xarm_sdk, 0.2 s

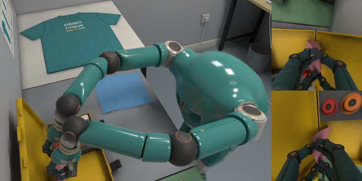R 727 -33 922, 38 -1 -92, -91 13 -38, 0, tips 0 -8 146, 12 5 146, -12 4 147. L 733 45 920, 37 -7 -93, 92 -10 37, 0, tips 0 7 145, 12 -5 146, -12 -4 146. Base. Camera 696 507 1689, -35 -63 -70, -88 48 0
right.set_servo_cartesian([727.1, -33.0, 921.6, -157.5, 2.3, -97.1])
right.set_gripper_position(0)
right.move_thumb(0.0, -8.0, 145.7)
right.move_index(11.5, 5.3, 146.4)
right.move_middle(-11.5, 4.5, 146.8)
left.set_servo_cartesian([733.0, 45.1, 919.9, 158.1, 1.7, 83.1])
left.set_gripper_position(0)
left.move_thumb(0.0, 7.5, 145.4)
left.move_index(11.5, -5.3, 146.0)
left.move_middle(-11.5, -4.2, 146.3)
base.move(0.0, 0.0, 0.0)

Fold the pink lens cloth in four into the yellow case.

right.set_servo_cartesian([728.9, -34.6, 916.0, -157.4, 2.3, -97.3])
right.set_gripper_position(1)
right.move_thumb(0.0, 12.6, 134.6)
right.move_index(11.5, -9.8, 139.0)
right.move_middle(-11.5, -11.8, 138.4)
left.set_servo_cartesian([734.8, 47.6, 915.3, 158.0, 1.6, 83.3])
left.move_thumb(0.0, -12.4, 134.3)
left.move_index(11.5, 8.4, 139.5)
left.move_middle(-11.5, 10.3, 139.0)
base.move(0.1, 0.1, 0.0)
